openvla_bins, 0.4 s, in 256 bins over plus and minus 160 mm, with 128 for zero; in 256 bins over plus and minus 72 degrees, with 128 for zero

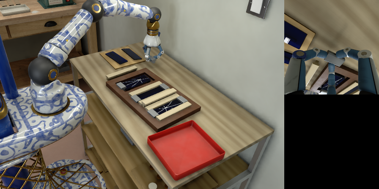R 48 -198 1448, -4 81 59, 60 49 -63, 27, tips 0 -20 132, 19 10 131, -19 11 132. Base. Camera 1592, 3 -80 -59

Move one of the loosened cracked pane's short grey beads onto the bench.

127 150 145 128 128 128 21 128 128 128 128 128 128 128 128 128 128 128 128
